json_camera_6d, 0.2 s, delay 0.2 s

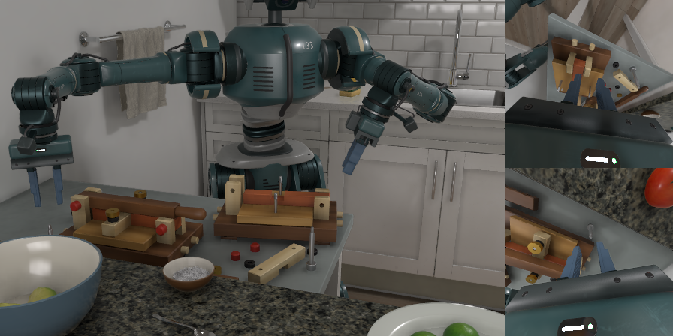R -402 61 1101, 1 95 32, -95 11 -29, 29. L 210 -5 1219, -37 86 34, -14 31 -94, 28. Base. Camera 543, -1 -95 -31
{"right": {"position": [-0.402, 0.061, 1.101], "rotation": [0.312, 0.297, -0.902, -0.950, 0.112, -0.292], "gripper": 0.029}, "left": {"position": [0.210, -0.005, 1.219], "rotation": [0.918, 0.397, -0.003, -0.138, 0.311, -0.940], "gripper": 0.028}, "base": [0.000, 0.000, 0.000]}

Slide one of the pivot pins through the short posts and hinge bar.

{"right": {"position": [-0.405, 0.072, 1.103], "rotation": [0.314, 0.294, -0.903, -0.949, 0.106, -0.296], "gripper": 0.029}, "left": {"position": [0.210, -0.007, 1.218], "rotation": [0.917, 0.398, -0.004, -0.139, 0.312, -0.940], "gripper": 0.028}, "base": [0.000, 0.000, 0.000]}
